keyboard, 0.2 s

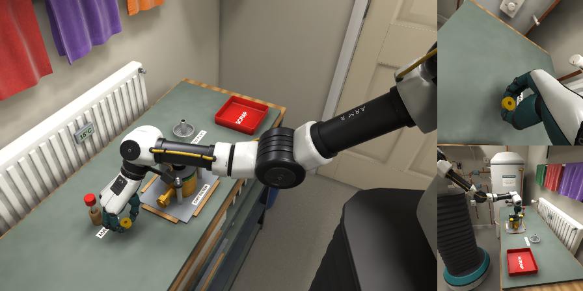R -221 710 486, 0 100 0, -69 0 -72, 19, tips 14 30 124, 24 64 125, 7 65 125, -10 43 56, -22 42 51. Base. Camera 756, 1 67 74, 100 -2 0

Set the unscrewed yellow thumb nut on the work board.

> f8 s1 x15 thumb 0 -3 2 middle 0 1 1
